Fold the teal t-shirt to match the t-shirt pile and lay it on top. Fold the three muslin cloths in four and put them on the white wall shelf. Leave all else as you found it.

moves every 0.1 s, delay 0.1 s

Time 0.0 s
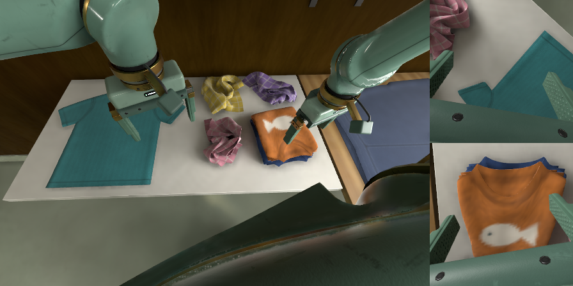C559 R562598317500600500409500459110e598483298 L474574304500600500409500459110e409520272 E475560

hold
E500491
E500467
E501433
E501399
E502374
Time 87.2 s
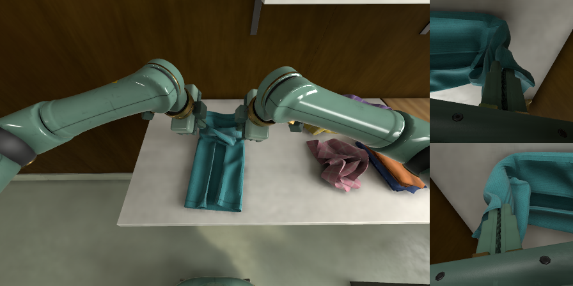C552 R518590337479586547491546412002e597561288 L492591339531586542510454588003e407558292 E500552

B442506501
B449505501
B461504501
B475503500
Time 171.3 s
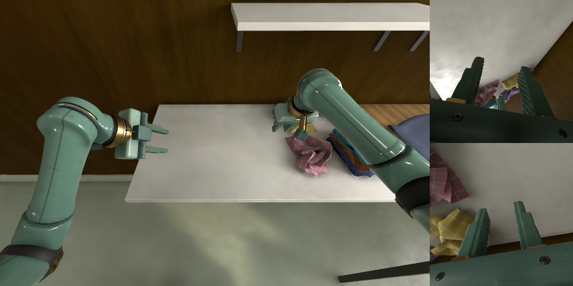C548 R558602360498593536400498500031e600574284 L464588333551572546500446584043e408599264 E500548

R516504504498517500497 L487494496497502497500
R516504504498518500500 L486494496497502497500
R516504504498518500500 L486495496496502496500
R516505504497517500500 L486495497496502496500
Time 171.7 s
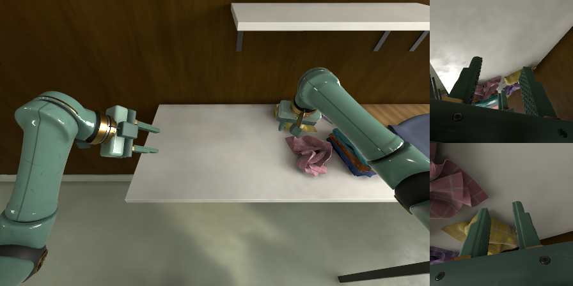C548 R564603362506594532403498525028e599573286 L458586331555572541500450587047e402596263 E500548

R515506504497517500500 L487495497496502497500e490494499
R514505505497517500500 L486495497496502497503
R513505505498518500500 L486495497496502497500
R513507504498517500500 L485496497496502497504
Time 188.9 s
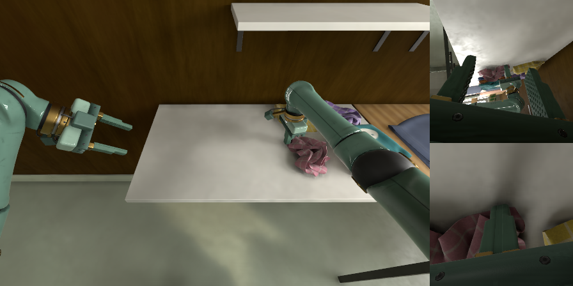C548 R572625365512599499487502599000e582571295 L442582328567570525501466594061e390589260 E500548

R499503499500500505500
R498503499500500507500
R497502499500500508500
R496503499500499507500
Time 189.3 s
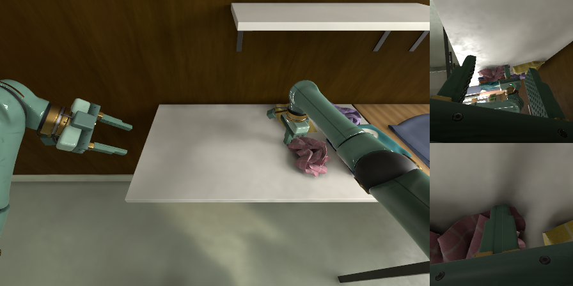C548 R571625366503600500487501599000e584571294 L442582328567570525501466594061e390589260 E500548

R495503499500498504500
R494502499500498502500
R492502499500498501500
R491502498499498500500
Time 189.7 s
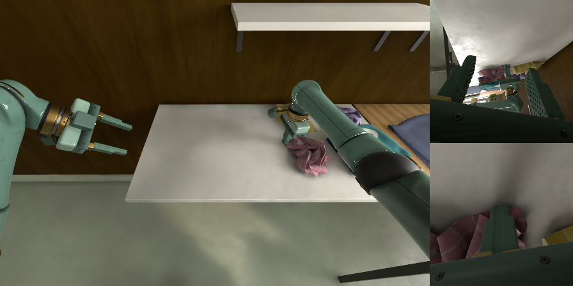C548 R569625365500600500484500599000e584571294 L442582328567570525501466594061e390589260 E500548

R490502498499497500500
R489502499500497501500
R487502499500497501500
R486502498
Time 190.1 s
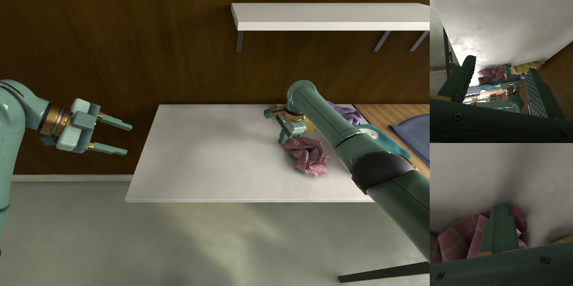C548 R565625365500600500481500598000e582572295 L442582328567570525501466594061e390589260 E500548

R485502498500498500500
R484502499500497500500
R483502499
R481502498500498501500
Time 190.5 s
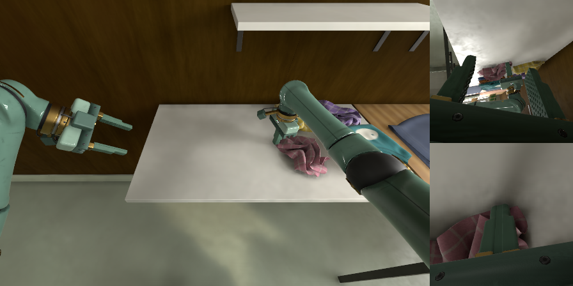C548 R558625365501600500478500597000e579572295 L442582328567570525501466594061e390589260 E500548

R481502498500497501500
R480502498
R478502498499497500500
R477502498
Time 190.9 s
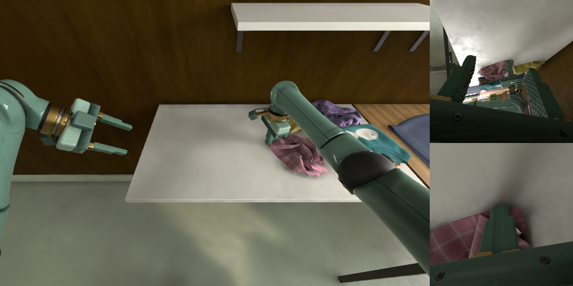C548 R551625364500600500474500597000e574573296 L442582328567570525501466594061e390589260 E500548

R476502498500498500500
R476502498500497501500
R478502498
R481502498500498500500
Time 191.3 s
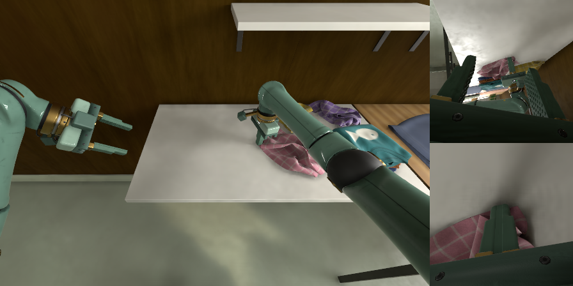C548 R541625364500600500471500596000e569572297 L442582328567570525501466594061e390589260 E500548

R487502498500499500500
hold
hold
hold
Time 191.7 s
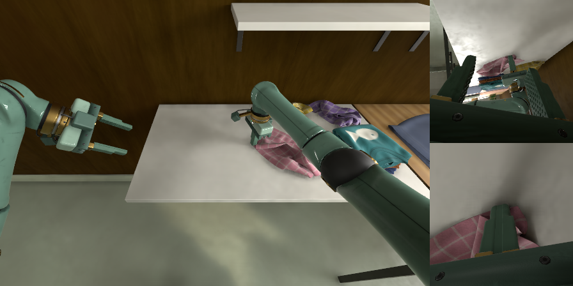C548 R538625364500600500470500595000e567572297 L442582328567570525501466594061e390589260 E500548

hold
R500499499500499501500
R500495499500497501510
R500490499500495500509
R500486499500492500512
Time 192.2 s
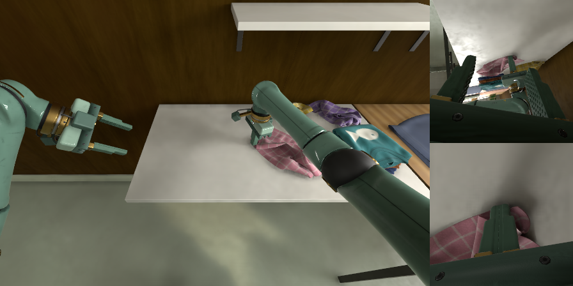C548 R538624363500600500468500595010e568572297 L442582328567570525501466594061e390589259 E500548

R501484498500490500500
R503484497500489501513
R504485497500489500500
R505486496499489500507
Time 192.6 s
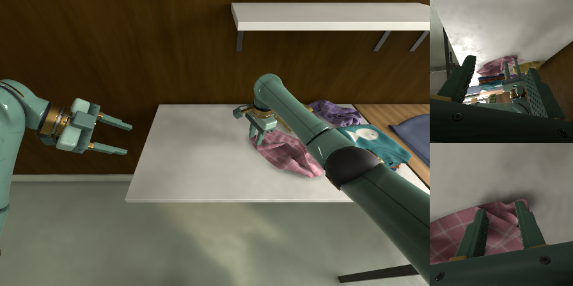C548 R539618363499600500454500589035e570571297 L442582328567570525501466594061e390589260 E500548

R504488496499490500500
R504491496500493500500
R503495498
R501498499500499500500
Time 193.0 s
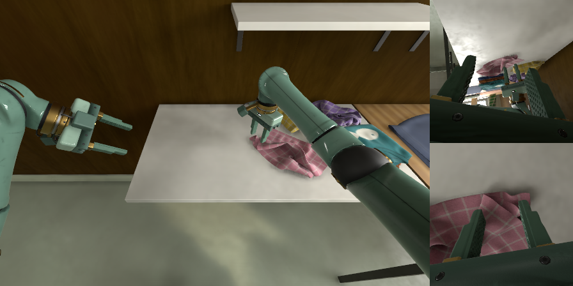C548 R540613361500600500444500583042e573571297 L442582328567570525501466594061e390589260 E500548

hold
hold
R498501501500503499497
R496504503500506498494
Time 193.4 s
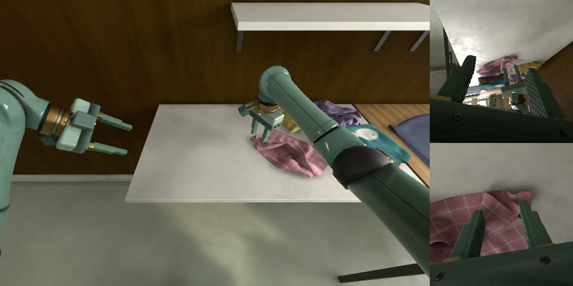C548 R540613362500600500445500583041e572570297 L442582328567570525501466594061e390589260 E500548

R494507505501509497500
R494510506501512496496
R495511505501513496500
R496512503501512496500
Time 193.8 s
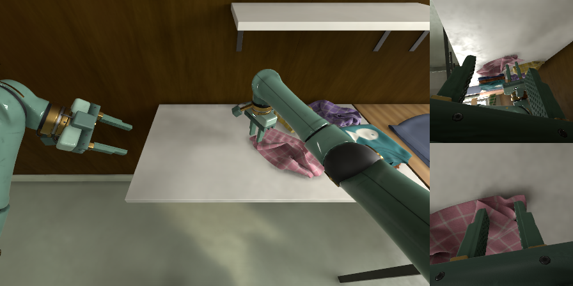C548 R538617364505600500458502591032e566569299 L442582328567570525501466594061e390589260 E500548

R498513502502509497500
R499513501502507498500
R500511500501505499500
R500508500500503499500
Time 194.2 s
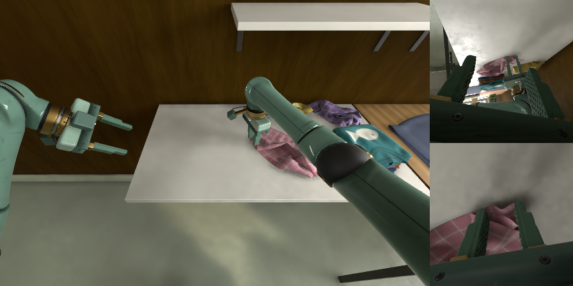C548 R537623365509600501469502595032e564570298 L442582328567570525501466594061e390589259 E500548

R500505500
hold
R500499499501500500497
R500499499
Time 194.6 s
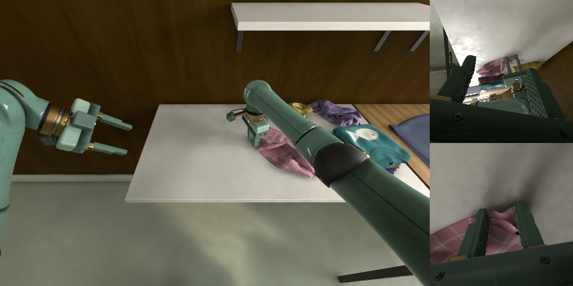C548 R537624365509600501470502595029e563570298 L442582328567570525501466594061e390589259 E500548

hold
hold
R500501500
R500503499
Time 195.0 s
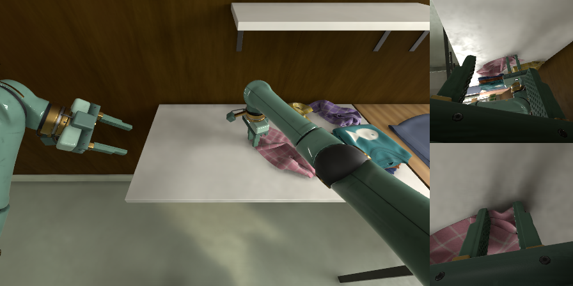C548 R537624365509600501470502595029e563570298 L442582328567570525501466594061e390589260 E500548

R500504499500500500503
R500505499
R500505500
hold
